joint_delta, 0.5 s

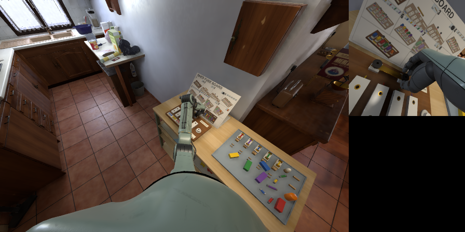R joints -12 35 73 -29 -84 49, 775 56 881, 0 -1 -100, 76 -65 0, 27, tips 19 33 149, 31 80 150, 8 79 150, -14 49 78. Torso joints 637. Base. Camera 104 25 1614, 62 21 -76, 32 -95 0

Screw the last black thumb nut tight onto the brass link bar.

R547459572647577233499t500500500i500500500m500501500r500499502
